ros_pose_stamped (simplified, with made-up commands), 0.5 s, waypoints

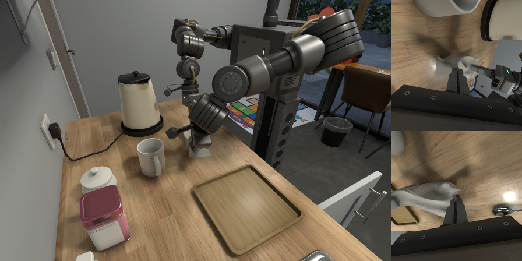R 528 164 53, 5 30 -95, -16 -94 -30, 3. L 585 293 90, -14 -66 -74, -23 -71 67, 2. Camera 821 780 463, -37 -75 -54, -89 45 -1
right_pose: {position: {x: 0.5277, y: 0.1639, z: 0.0532}, orientation: {x: -0.985, y: 0.084, z: -0.012, w: 0.151}}
right_gripper: {position: 0.0035}
left_pose: {position: {x: 0.5854, y: 0.2928, z: 0.0898}, orientation: {x: 0.924, y: -0.133, z: -0.022, w: 0.358}}
left_gripper: {position: 0.0020}

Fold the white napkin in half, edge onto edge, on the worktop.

right_pose: {position: {x: 0.5268, y: 0.1650, z: 0.0534}, orientation: {x: -0.985, y: 0.084, z: -0.013, w: 0.150}}
right_gripper: {position: 0.0000}
left_pose: {position: {x: 0.5447, y: 0.2954, z: 0.0404}, orientation: {x: 0.930, y: -0.118, z: -0.007, w: 0.348}}
left_gripper: {position: 0.0054}
